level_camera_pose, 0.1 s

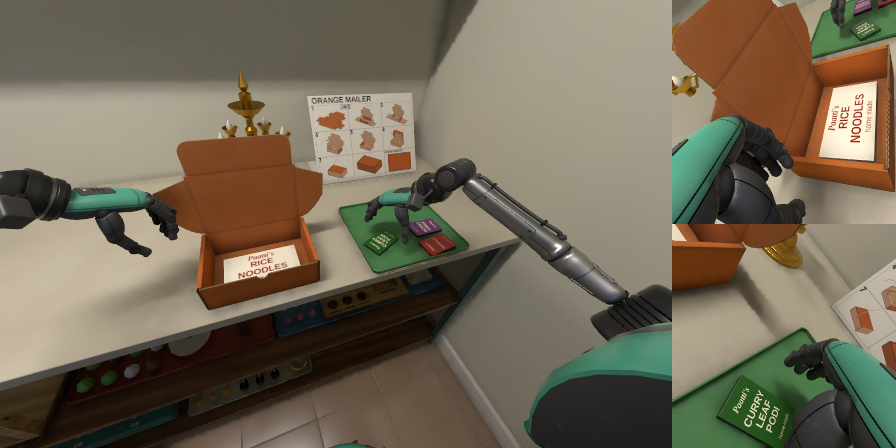R 150 404 455, 0 100 0, -71 0 71, 96, tips 15 -12 123, 21 106 124, 4 106 125, -13 107 121, -28 104 102. L -315 325 307, 15 99 4, -54 11 -83, 31, tips 15 -24 124, 21 -70 125, 4 -70 125, -12 -71 122, -28 -73 109. Base. Head -19 33. Camera 1287, 3 66 75, 100 -5 0
R537601364500600500429500571096t500500500i500500500m500500500r500500500l500500500 L421581327515599504446511417031t500500500i500500500m500500500r500500500l500500500 B500500500 E500500

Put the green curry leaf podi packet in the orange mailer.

R537603364500600500429500571095t500509502i500492502m500497500r500497500l500498501 Lt500501500l500499500
